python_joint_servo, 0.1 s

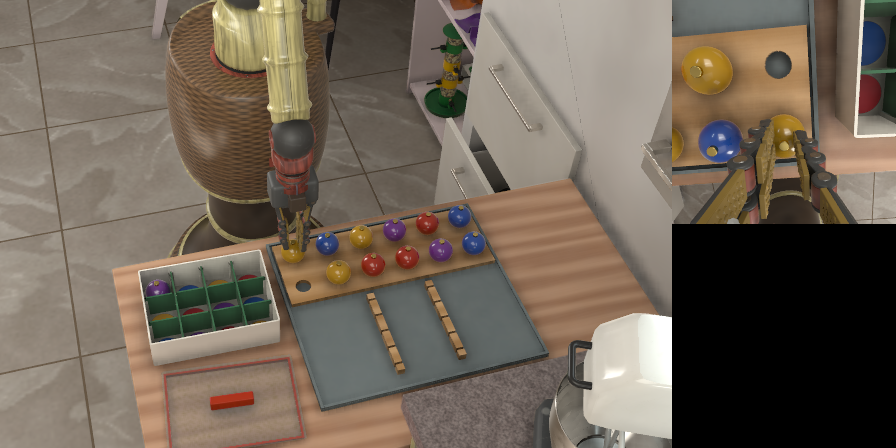R joints 12 14 37 104 1 25 -2, 489 -99 79, 0 0 -100, -20 -98 0, 19. Torso joints 200. Base. Camera 1717 -641 1557, -61 31 -73, 43 90 3
arm.servo_j([0.217, 0.249, 0.642, 1.818, 0.011, 0.431, -0.030])
arm.gripper.move(0.019)
torso.move(0.200)
base.move(0.000, 0.000, 0.000)

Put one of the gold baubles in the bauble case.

arm.servo_j([0.215, 0.251, 0.642, 1.816, 0.010, 0.432, -0.027])
arm.gripper.move(0.009)
